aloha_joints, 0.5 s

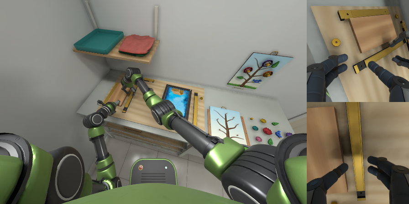R joints -32 53 44 28 -69 132, 665 201 868, 1 -1 -100, -23 -97 1, 40, tips 0 -29 145, 12 28 146, -12 28 146. L joints 19 -14 135 42 -66 116, 499 280 901, 57 8 -82, 67 -62 41, 42, tips 0 30 146, 12 -29 147, -12 -29 147. Torso joints 543. Base. Head 0 55. Camera 106 2 1538, 57 0 -82, 0 -100 0
[0.336, -0.248, 2.362, 0.730, -1.144, 2.031, 0.33, 0.000, 0.030, 0.146, 0.012, -0.029, 0.147, -0.012, -0.029, 0.147, -0.560, 0.925, 0.767, 0.496, -1.197, 2.297, 0.31, 0.000, -0.029, 0.145, 0.012, 0.028, 0.146, -0.012, 0.028, 0.146, 0.543, 0.000, 0.000, 0.000, 0.002, 0.961]

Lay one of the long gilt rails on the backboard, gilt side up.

[0.333, -0.248, 2.363, 0.727, -1.143, 2.034, 0.33, 0.000, 0.030, 0.145, 0.012, -0.028, 0.146, -0.012, -0.028, 0.146, -0.553, 0.937, 0.653, 0.527, -1.111, 2.247, 0.32, 0.000, -0.029, 0.145, 0.012, 0.028, 0.146, -0.012, 0.028, 0.146, 0.543, 0.000, 0.000, 0.000, 0.001, 0.960]
